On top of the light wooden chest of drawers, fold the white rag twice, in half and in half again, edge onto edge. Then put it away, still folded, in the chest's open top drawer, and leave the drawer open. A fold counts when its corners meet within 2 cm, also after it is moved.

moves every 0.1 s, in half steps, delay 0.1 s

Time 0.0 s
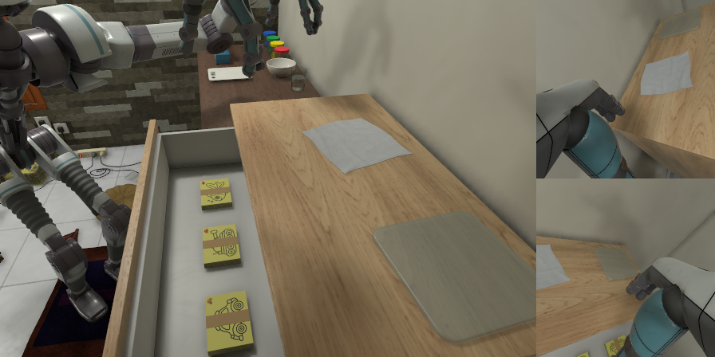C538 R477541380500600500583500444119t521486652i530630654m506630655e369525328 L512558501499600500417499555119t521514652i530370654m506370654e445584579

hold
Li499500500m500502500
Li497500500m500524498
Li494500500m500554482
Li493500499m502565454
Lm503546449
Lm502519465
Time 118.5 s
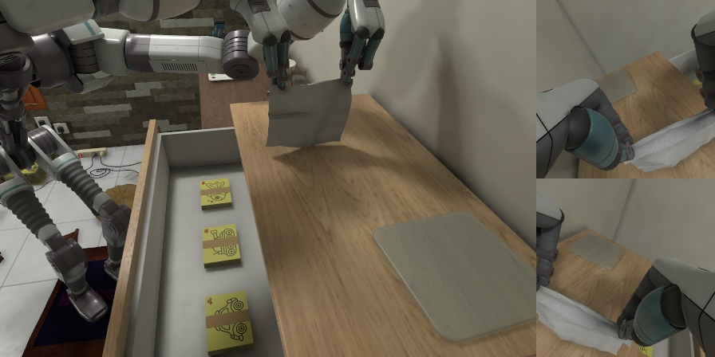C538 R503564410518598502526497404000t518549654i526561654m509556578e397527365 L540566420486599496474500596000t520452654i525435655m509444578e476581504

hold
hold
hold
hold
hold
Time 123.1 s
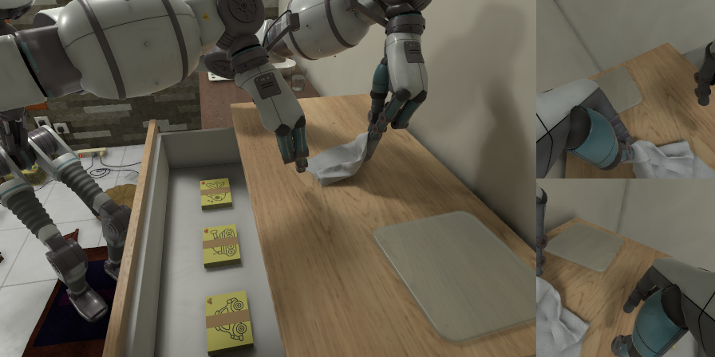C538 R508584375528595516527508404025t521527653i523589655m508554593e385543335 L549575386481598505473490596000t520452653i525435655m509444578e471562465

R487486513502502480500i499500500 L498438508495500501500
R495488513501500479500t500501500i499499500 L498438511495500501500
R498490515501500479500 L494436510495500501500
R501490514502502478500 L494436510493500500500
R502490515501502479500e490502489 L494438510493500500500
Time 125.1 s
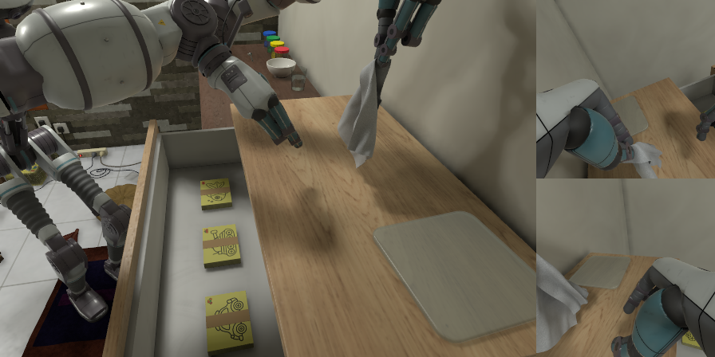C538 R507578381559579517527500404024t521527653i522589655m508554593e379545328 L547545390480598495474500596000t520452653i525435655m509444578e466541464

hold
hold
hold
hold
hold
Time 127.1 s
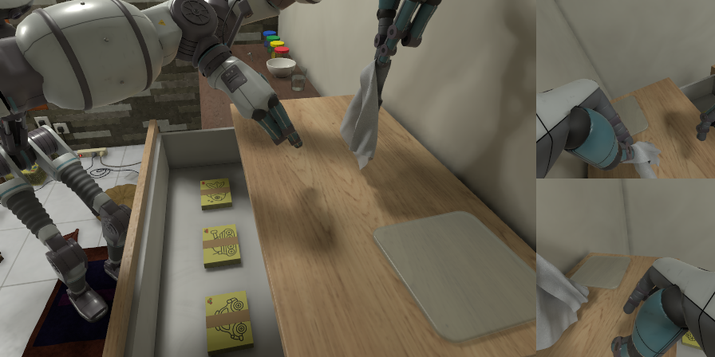C538 R507578381559579517527500404024t521527653i522589655m508554593e379545328 L547545390480598495474500596000t520452653i525435655m509444578e466541464

hold
hold
hold
hold
hold
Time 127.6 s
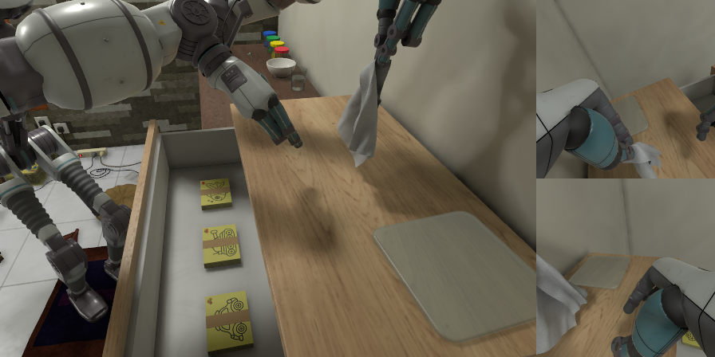C538 R507578381559579517527500404024t521527653i522589655m508554593e379545328 L547545390480598495474500596000t520452653i525435655m509444578e466541464

hold
hold
hold
hold
hold
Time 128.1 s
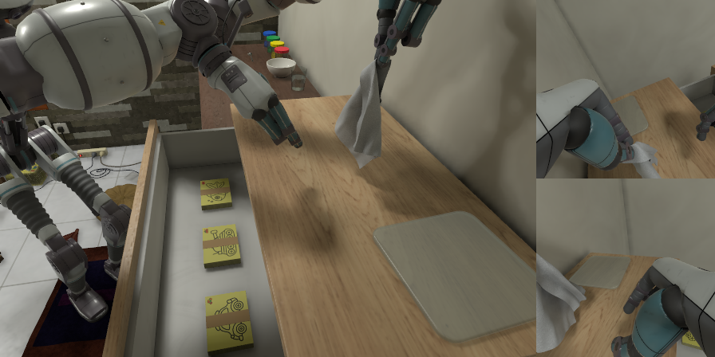C538 R507578381559579517527500404024t521527653i522589655m508554593e379545328 L547545390480598495474500596000t520452653i525435655m509444578e466541464

hold
hold
hold
hold
hold
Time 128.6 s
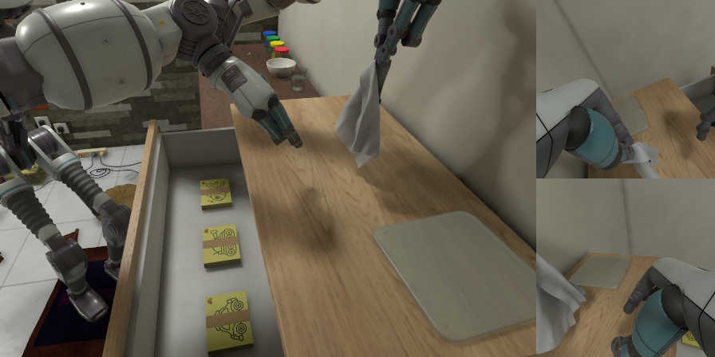C538 R507578381559579517527500404024t521527653i522589655m508554593e379545328 L547545390480598495474500596000t520452653i525435655m509444578e466541464

hold
hold
hold
hold
hold
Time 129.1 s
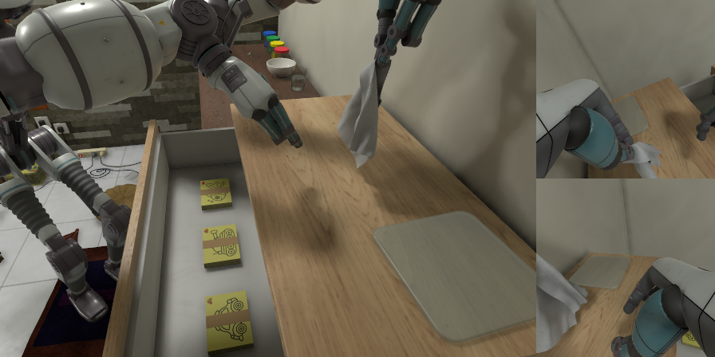C538 R507578381559579517527500404024t521527653i522589655m508554593e379545328 L547545390480598495474500596000t520452653i525435655m509444578e466541464

hold
L500500500500496500500
R501500498499500497500t500501500i500498500 L500500500500492500500
R504500498499502497500t500504500i500496500 L501500503500486500500e520532528
R505500496501502498500t501508499i501491498m500500499 L499500502500480500500
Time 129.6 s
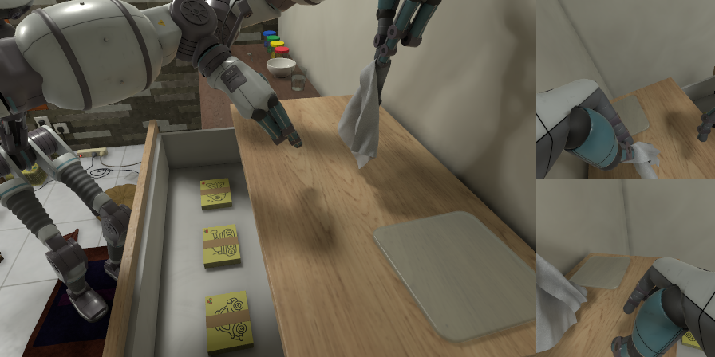C538 R507578381560578516526500404023t521528653i522588655m508554593e379545328 L547545390481598494470500595000t520452653i525435655m509444578e468546467

R507498497502502497500t500500501i500498500m500500501 L501500503500474500500
R506500494500504496500t500501500 L499500502500468500500
R507500492500504496500t500509498i501491498m500500499 L497498501500462500500
R509500493501504494500t500501500i500501500m500501500 L499498502500458500500
R509498493501506494500m500501500 L499498502500458500500
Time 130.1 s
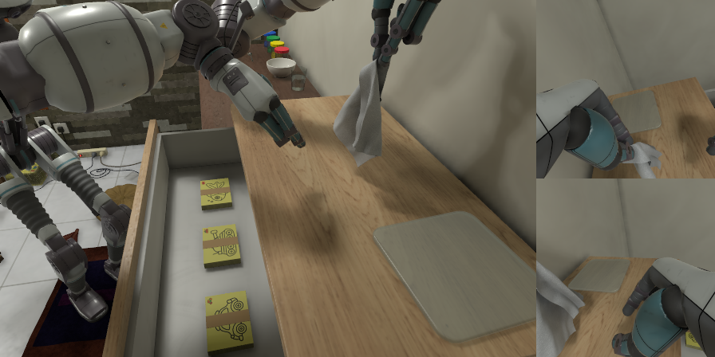C538 R509577380563576515523500403010t522536652i523579654m509554592e379546328 L547545390484598489443499582000t520452653i525435655m509444578e473557477

R509500493501506494500i499506501m500500501 L497498501500458500500
R507500492501504494500 L499500502500456500500e507514527
R508500491501504494500 L499498502500456500500
R509498493501504494500 L497496501501456498500
R509500493501504494500 L497498501501456498500
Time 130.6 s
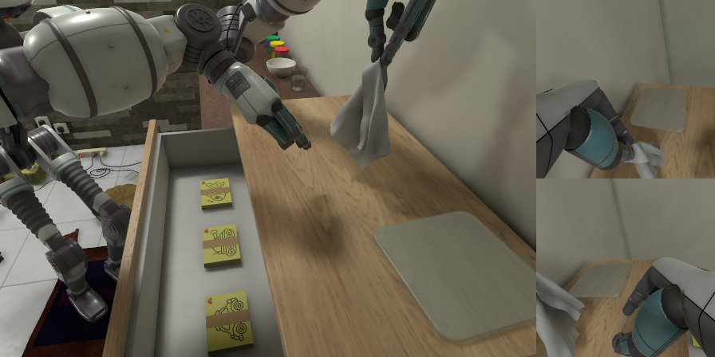C538 R512577378568572513519500402017t521532653i523585655m509555593e380547328 L547544390489598484415499553000t520452653i525435655m509444578e474561483

R508500491500506496500 L498498499500458500500
R510500492500506496500 L498500499502458501500
R509500493500504493500 L498498499503460499500
R506500494501504494500 L498498499501466498500
R505498496 L498498499501472498500
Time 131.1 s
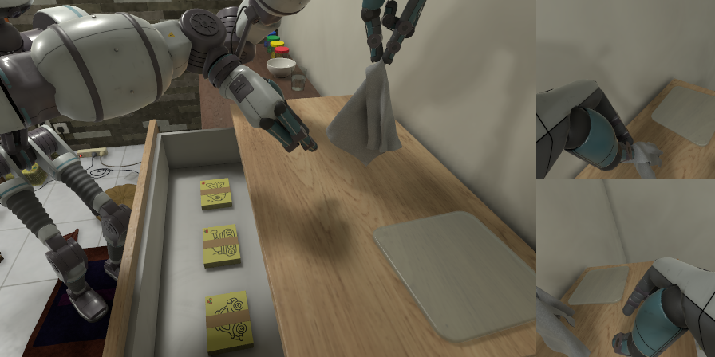C538 R514577376572569511515500401017t521532653i523585655m509555593e381549329 L547544390497598482401500516000t520452653i525435655m509444578e474561481

R505498499499502497500 L497500501503476499500
R503500499499502497500 L498500499502484501500
R501500498 L498500499502490501500
R501500498
hold
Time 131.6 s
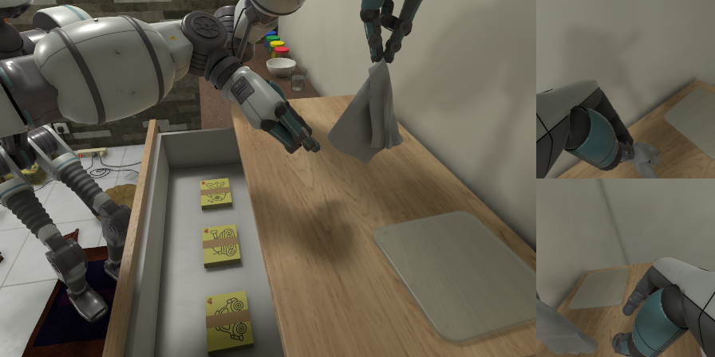C538 R515577375574567510513500401017t521532653i523585655m509555593e381549329 L547544390500598483400500500000t520452653i525435655m509444578e473560479

hold
hold
hold
hold
R499500502
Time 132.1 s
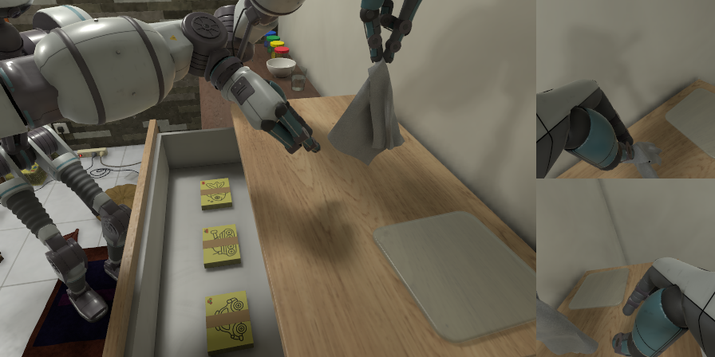C538 R515577375574567510513500401017t521532653i523585655m509555593e381549329 L547544390500599483400500500000t520452653i525435655m509444578e473560478

hold
hold
hold
hold
L500500500500498500500
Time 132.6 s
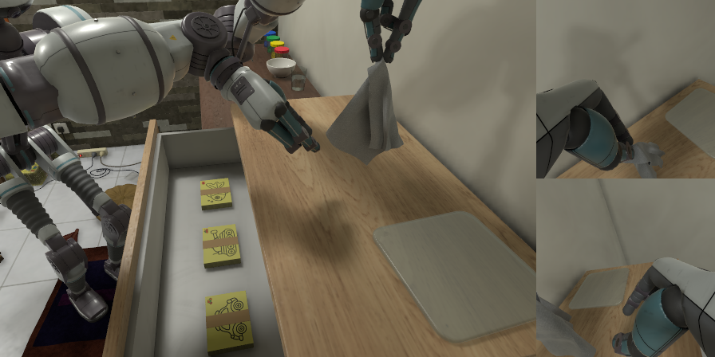C538 R515577375574567510513500401017t521532653i523585655m509555593e381549329 L547544390500599483400500500000t520452653i525435655m509444578e473560479

hold
hold
hold
hold
hold
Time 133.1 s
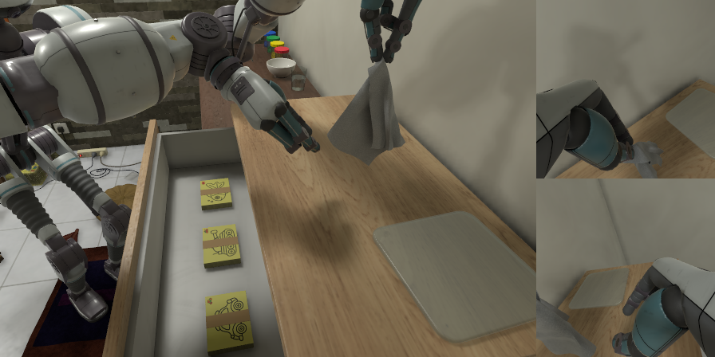C538 R515577375574567510513500401017t521532653i523585655m509555593e381549329 L547544390500599483400500499000t520452653i525435655m509444578e473560478

hold
hold
hold
hold
hold
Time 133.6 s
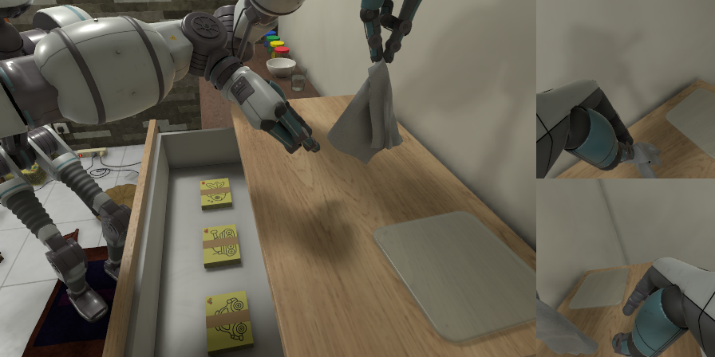C538 R515577375574567510513500401017t521532653i523585655m509555593e381549329 L547544390500599483400500499000t520452653i525435655m509444578e473560478

hold
R507500497503498499500t500502500i500499500e498498499
R514502492503496499500t500505500i500496500e498498499
R524504484504492500500
R532504477508490502500t500501500i500499500
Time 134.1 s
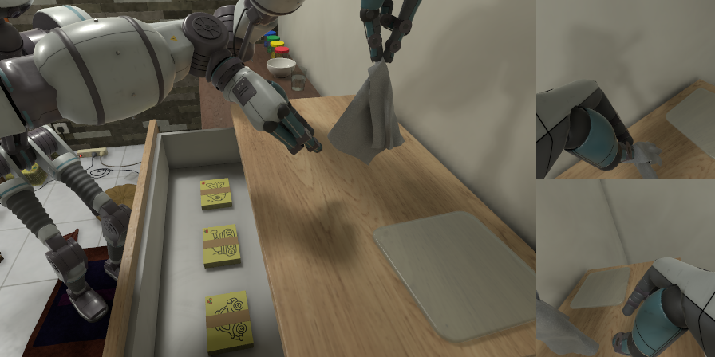C538 R517577374574567511514501401015t521534653i523584655m509554593e381549329 L547544390500599483400500499000t520452653i525435655m509444578e473560478

R537504478511490502500t501507498i501493498m500500498
R538506483509490501500t500501500i500499500m500500499
R539504493505492499500t500502500i500498500e513508510
R538502502504494500500t500509498i501491498m500500498
R539502509503496499500t500498500i500501500m500500501
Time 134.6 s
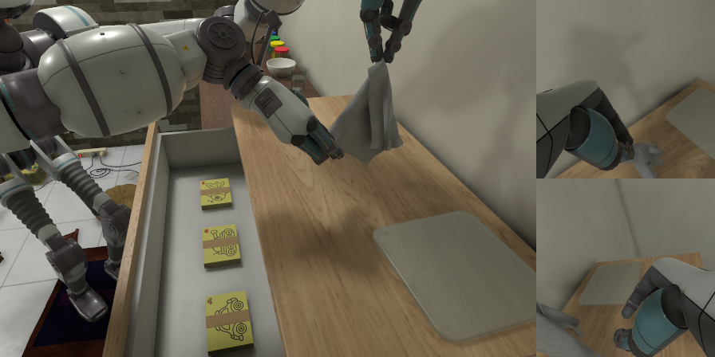C538 R526578370571567523523509403008t522538653i523579654m509554592e383553329 L547544390500599483400500499000t520452653i525435655m509444578e473560478

R538504511
R538504511500498500500i499506502
R535502512
R530502513501498498500
R523500512e517500519
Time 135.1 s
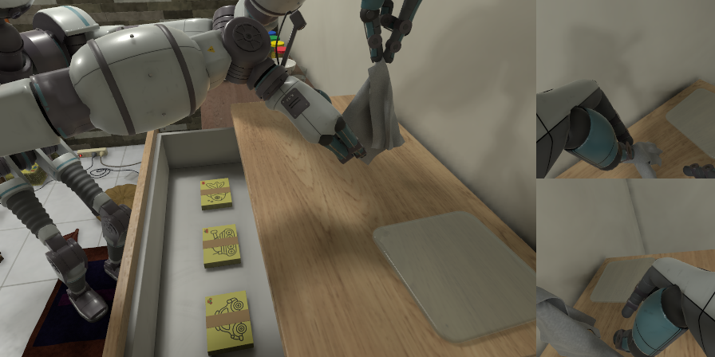C538 R537579374570567526526510404010t522537653i523580655m509554593e390556338 L547544390500599483400500499000t520452653i525435655m509444578e473560478

R519500511i500499500e514494520 Le500496507
R517498510500500500500
R513498510
R508502507
hold
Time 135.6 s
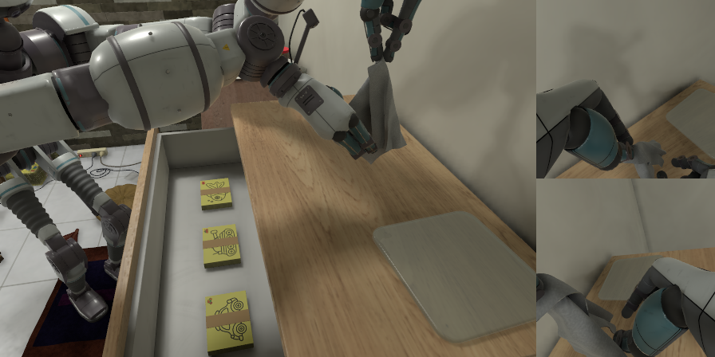C538 R542579377570567527527511404010t522537653i523580655m509554593e394555342 L546544390500599483400500499000t520452653i525435655m509444578e473559479

hold
hold
hold
hold
R500500500
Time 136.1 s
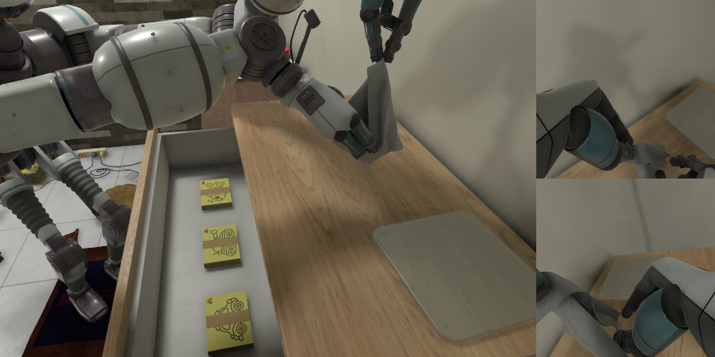C538 R542579377570567527526511404010t522537653i523580655m509554593e394555342 L547544390500599483400500499000t520452653i525435655m509444578e473559479

hold
hold
hold
hold
hold
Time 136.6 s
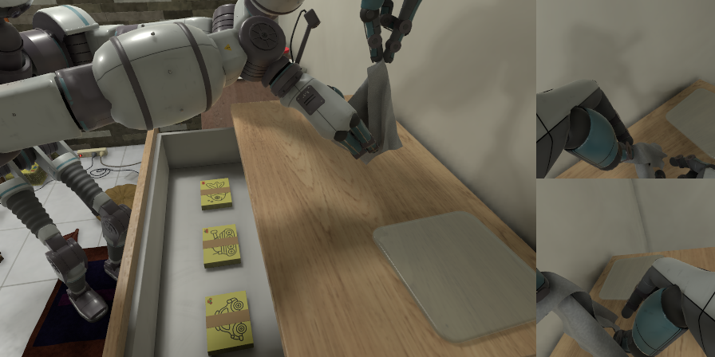C538 R542579377570567526526511404010t522537653i523580655m509554593e394555342 L547544390500599483400500499000t520452653i525435655m509444578e473559479

hold
hold
hold
hold
hold
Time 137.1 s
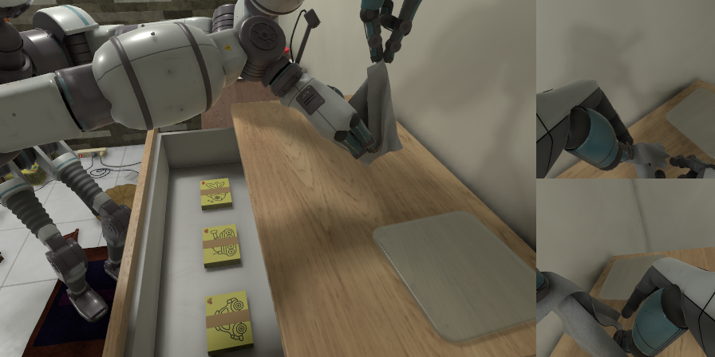C538 R542579377570567526526511404010t522537653i523580655m509554593e394555342 L547544390500599483400500499000t520452653i525435655m509444578e473559479

hold
hold
hold
hold
hold
hold
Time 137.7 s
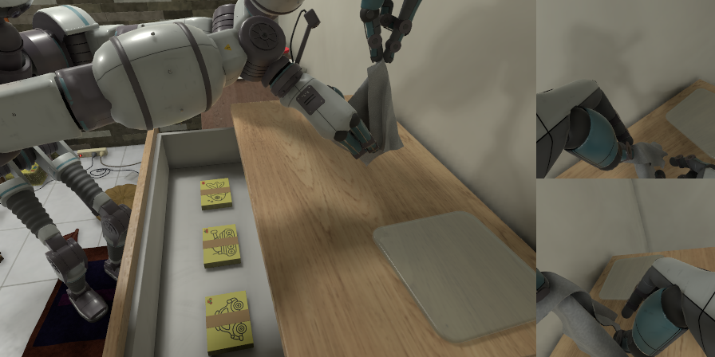C538 R542579377570567526526511404010t522537653i523580655m509554593e394555342 L547544390500599483400500499000t520452653i525435655m509444578e473559479

hold
hold
hold
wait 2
R501500498t500496501i500503500
R502500497498500499500t500493500i499507499
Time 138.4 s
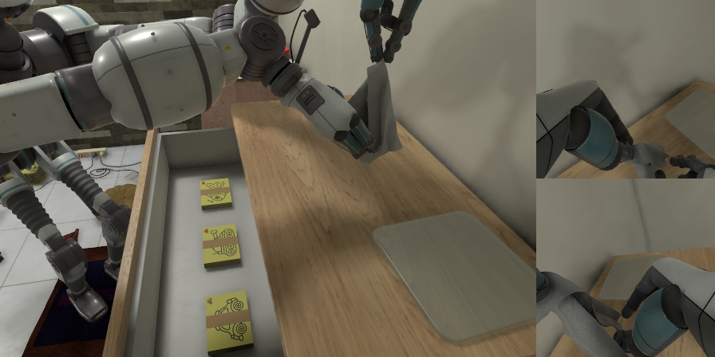C538 R542579377570567526526511404010t522536653i523580655m509554593e394555342 L547544390500599483400500499000t520452653i525435655m509444578e473559479

R503498495t500493500
R503498495496500500500i499505500
R503498495
R505498496497500498500
R513498498
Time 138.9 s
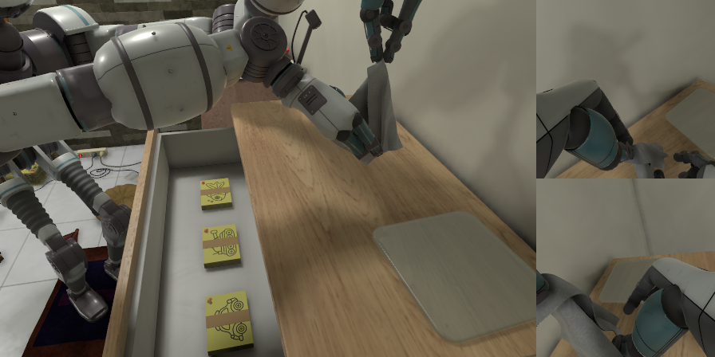C538 R543578375570567525527507404021t521529653i522587655m509554593e394555342 L547544390500599483400500499000t520452653i525435655m509444578e473559479

R518500501
R520500505
R519500507
R516500505
R512500503
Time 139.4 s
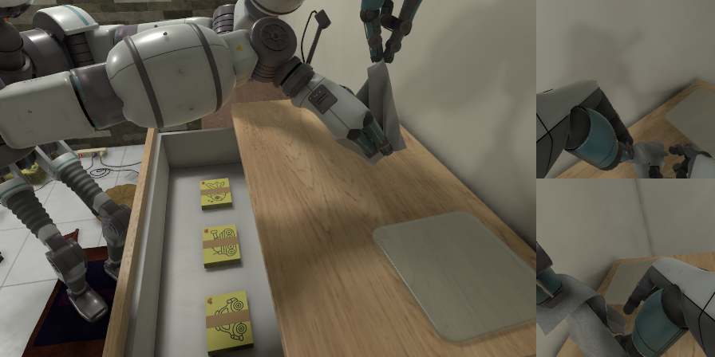C538 R548579376570567524527507404021t521529653i522587655m509554593e396555346 L547544390500599483400500499000t520452653i525435655m509444578e473559479

hold
hold
hold
hold
hold
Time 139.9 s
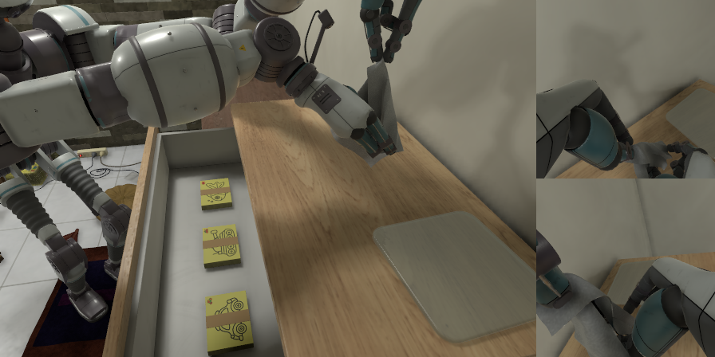C538 R549578377571567524527507404021t521529653i522587655m509554593e398556348 L547544390500599483400500499000t520452653i525435655m509444578e473559479

hold
hold
hold
hold
hold
